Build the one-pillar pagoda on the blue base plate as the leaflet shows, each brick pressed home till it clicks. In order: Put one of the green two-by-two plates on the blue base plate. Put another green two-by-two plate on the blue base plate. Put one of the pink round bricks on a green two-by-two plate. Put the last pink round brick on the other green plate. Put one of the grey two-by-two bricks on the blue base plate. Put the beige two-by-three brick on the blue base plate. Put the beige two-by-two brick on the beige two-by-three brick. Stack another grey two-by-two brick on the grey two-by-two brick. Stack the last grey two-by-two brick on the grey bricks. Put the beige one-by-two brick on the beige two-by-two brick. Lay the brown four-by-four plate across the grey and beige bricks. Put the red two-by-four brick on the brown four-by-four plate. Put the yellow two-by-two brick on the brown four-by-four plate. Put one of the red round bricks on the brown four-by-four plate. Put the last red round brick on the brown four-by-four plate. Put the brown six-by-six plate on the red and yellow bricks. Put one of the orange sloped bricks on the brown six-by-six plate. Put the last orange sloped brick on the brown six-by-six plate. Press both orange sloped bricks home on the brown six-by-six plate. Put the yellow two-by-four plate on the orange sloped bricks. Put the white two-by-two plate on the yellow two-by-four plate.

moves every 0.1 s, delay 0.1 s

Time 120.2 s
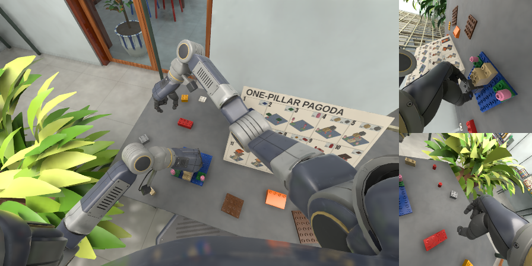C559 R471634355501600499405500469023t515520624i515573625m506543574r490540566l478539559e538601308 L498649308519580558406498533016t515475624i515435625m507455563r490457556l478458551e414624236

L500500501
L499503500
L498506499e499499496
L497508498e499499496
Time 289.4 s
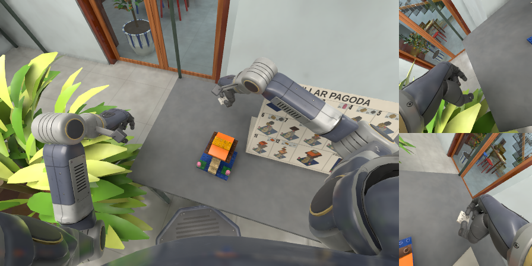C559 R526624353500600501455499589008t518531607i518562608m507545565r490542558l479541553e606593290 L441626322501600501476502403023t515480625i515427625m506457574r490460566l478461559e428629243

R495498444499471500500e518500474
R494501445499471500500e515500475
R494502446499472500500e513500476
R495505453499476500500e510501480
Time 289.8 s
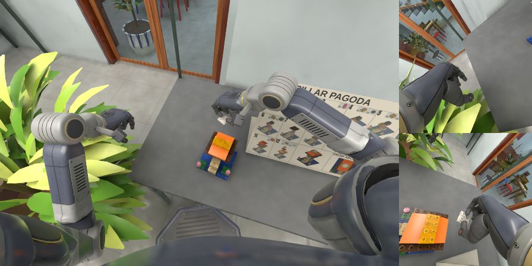C559 R524623332500600501425499566008t518531607i518562608m507545565r490543558l478541552e611593281 L441626322501600501476502403023t515480625i515427625m506457574r490460566l478461559e428629243

R496509463499481500500e507502484
R498510478499489500500
R499509492499496501500
R499506498
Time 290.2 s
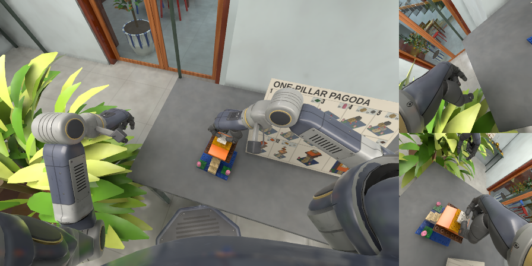C559 R522626317500600501410500544008t518531607i518562608m507545565r490543558l478541552e614593274 L441626322501600501476502403023t515480625i515427625m506457574r490460566l478461559e428629243

hold
R500500499
hold
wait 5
R500501499501498500500
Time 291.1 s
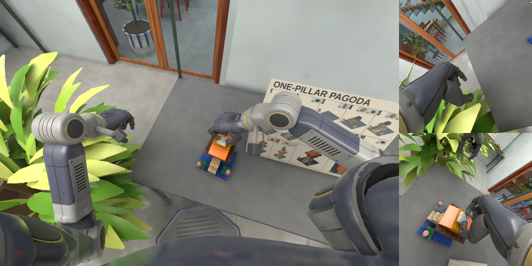C559 R522628316499600500410499543008t518531607i518562608m507545565r490543558l478541552e614594272 L441626322501600501476502403023t515480625i515427625m506457574r490460566l478461559e428629243

R500503498502497500500
R500503498
R500502499
R501501499
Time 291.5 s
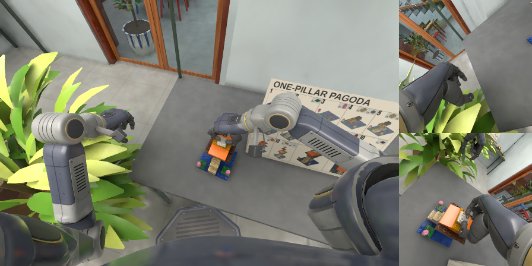C559 R522629316499600501409499541008t518531607i518562608m507545565r490543558l478541552e614595271 L441626322501600501476502403023t515480625i515427625m506457574r490460566l478461559e428629243

R501501499
R500500500
hold
R498500500t499502499i500496498
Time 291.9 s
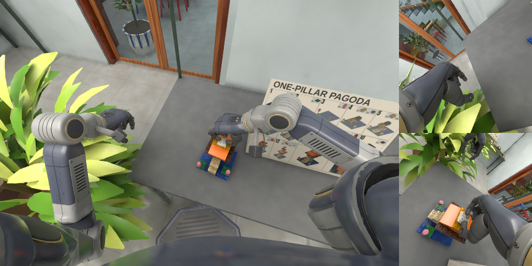C559 R523629316499600501409499541008t518531607i518562608m507545565r490543558l478541552e614595271 L441626322501600501476502403023t515480625i515427625m506457574r490460566l478461559e428629243

Rm500500501r500499501l500499501
R499500498m500499502r500499502
R500500496t500502499m500499503l501499502
R501500497
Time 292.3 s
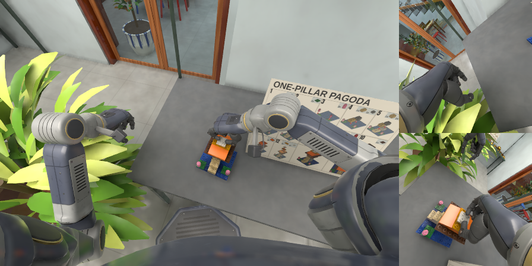C559 R522629316499600501409499541008t517531607i518562608m507544566r490542559l478541553e614595271 L441626322501600501476502403023t515480625i515427625m506457574r490460566l478461559e428629243

R502500499
R502500501
R500501501
R500503500
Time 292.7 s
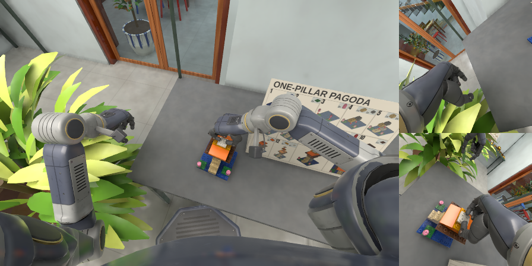C559 R523630316499600501409499541007t518530607i518562608m507544568r490542560l479540554e614595271 L441626322501600501476502403023t515480625i515427625m506457574r490460566l478461559e428629243

R500505499500500499500
R501507500499500498500
R502509500
R502509500499500499500
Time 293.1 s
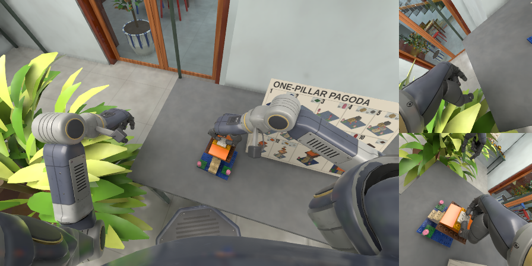C559 R523630316500600501409500541007t518531606i518562607m507544568r490542560l479540554e614595272 L441626322501600502476502403023t515480625i515427625m506457574r490460566l478461559e428629243

Rt500503499m500500499l500500499
R501506500t500504499i501495500m500501498r500500499
R500504499500500500500r500500498l500501498
R500502499501500501500m500501498
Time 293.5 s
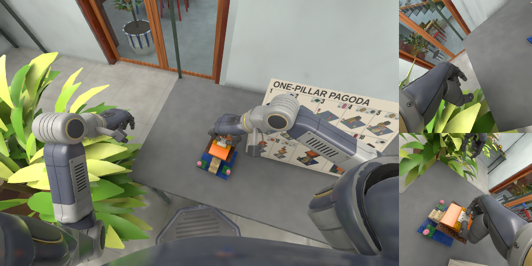C559 R523631317500600500409500541008t518531606i518563606m507544567r490542559l479540554e614595272 L441626323501600501476502403023t515480625i515427625m506457574r490460566l478461559e428629243

R499500499501500501500r500501499
hold
hold
hold
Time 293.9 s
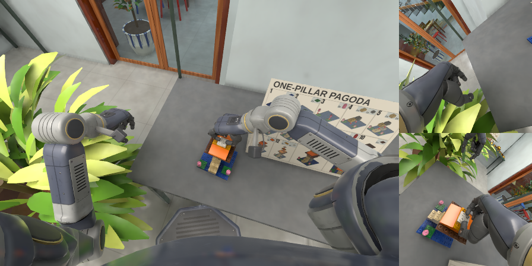C559 R523631316499600501409498541008t518530607i518562608m507545565r490542558l479541552e614596270 L441626322501600501476502403023t515480625i515427625m506457574r490460566l478461559e428629243

Rt500502499i500498499 Lt500508500i500492500
R500500498t500500499i500499500 Lt500516500i500484500
R500499499t500498500i500502500
R500498499t500496501i500503500
R500493499t500496500i500505500
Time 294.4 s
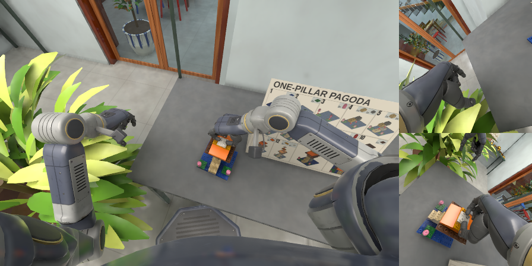C559 R523630316499600501409499541010t518529606i518563608m507545565r490543558l479541552e614596270 L441626322501600501476502403045t515494625i515412625m506457574r490460566l478461559e428629243

R499488501t499491501i499509500m500499503r500500502l500499502
R497487512t498488503i498516504m500499505l500500503
R494488525t497484512i497521516m500500506r500497504l500499503
R491490540t498485515i498514515m500500506r500498504l500500503e489489535
